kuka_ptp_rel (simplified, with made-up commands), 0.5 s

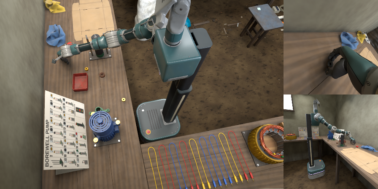R joints 45 25 -28 39 4 -60 65, 676 -413 815, -1 0 -100, 55 -83 0, 35, tips 15 22 125, 24 73 125, 6 72 125, -10 40 66, -22 39 59. Torso joints 794. Base. Camera 338 542 2036, -12 -42 -90, -97 22 3

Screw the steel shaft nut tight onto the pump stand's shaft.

PTP_REL {A1 -0.42, A2 0.40, A3 0.16, A4 1.20, A5 0.14, A6 -0.65, A7 -0.06}
SET_thumb({thumb_x 1.2, thumb_y 1.0, thumb_z -1.0})
